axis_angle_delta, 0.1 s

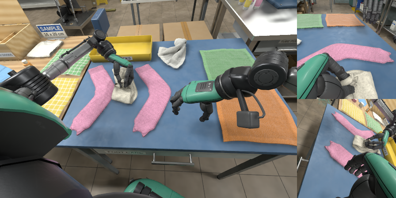R 386 54 901, 0 0 -100, -7 100 0, 63, tips 15 7 124, 21 86 125, 4 86 125, -12 86 122, -28 90 109. L 449 358 841, -58 -29 -77, -45 89 0, 2, tips 15 -33 125, 21 -49 125, 6 -52 126, -13 -48 122, -27 -49 110. Base. Head 29 45. Camera 149 39 1270, 51 34 -79, 47 -88 -7

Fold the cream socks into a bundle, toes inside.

right position: 0.0 0.0 0.0; gripper: 6.3; thumb: 0.0 0.0 0.0; index: 0.0 0.0 0.0; middle: 0.0 0.1 0.0; ring: 0.0 -0.1 0.1; little: 0.0 0.0 0.0
left position: 0.1 0.1 -0.4; rotation: 0.95 -0.32 0.04 0.3; gripper: 0.0; thumb: 0.6 -4.4 -2.3; index: -0.2 2.3 -1.1; middle: -0.1 1.1 -0.6; ring: 0.0 0.0 -0.1; little: 0.0 0.0 0.0
base: 0.0 0.0 0.0
